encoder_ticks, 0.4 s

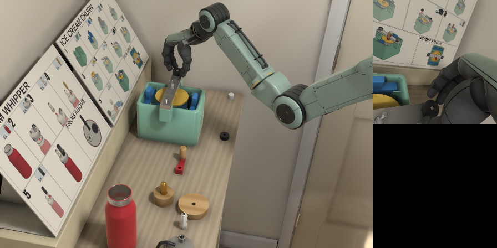R joints 21 37 84 -4 -83 5, 752 -256 192, 3 -2 -100, 89 -46 4, 32, tips 19 29 148, 31 81 150, 8 80 149, -13 48 73. Torso joints 717. Camera 185 1074 1068, 29 -74 -60, -92 -40 4
2291,2470,3009,2005,1108,2105,32,19,29,148,31,81,150,8,80,149,-13,48,73,717

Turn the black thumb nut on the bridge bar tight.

2339,2489,2974,2176,1104,1865,33,19,29,148,31,82,150,8,82,150,-13,48,79,717
